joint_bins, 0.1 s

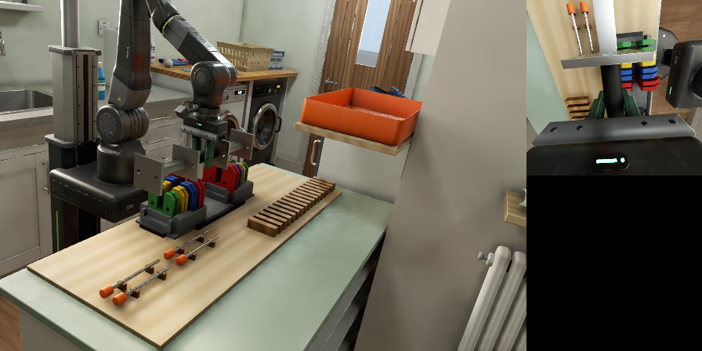R joints -2 14 106 0 60 -87, 405 -53 199, 0 0 -100, -100 1 0, 30. Torso joints 517. Base. Camera 1011 -914 573, -41 84 -35, 87 48 14

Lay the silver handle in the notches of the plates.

115 123 134 128 127 141 32 128 128 128 128
